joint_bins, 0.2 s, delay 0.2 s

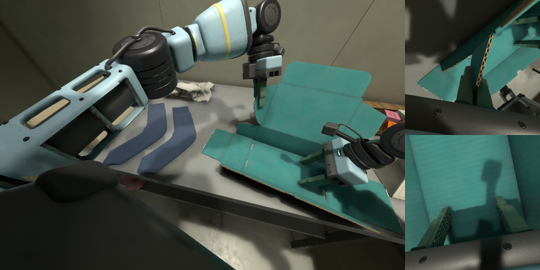R joints 130 41 -101 98 108 -64 -40, 542 -131 818, -2 39 -92, 100 4 0, 69. L joints 135 8 -90 40 121 -100 -5, 627 64 948, -26 -34 -90, -61 -67 43, 3. Torso joints 290. Base. Head 30 47. Camera 217 40 1190, 59 34 -73, 50 -87 0

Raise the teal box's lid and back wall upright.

128 128 128 128 128 128 128 162 128 140 132 151 123 140 115 0 128 128 128 128 128 128
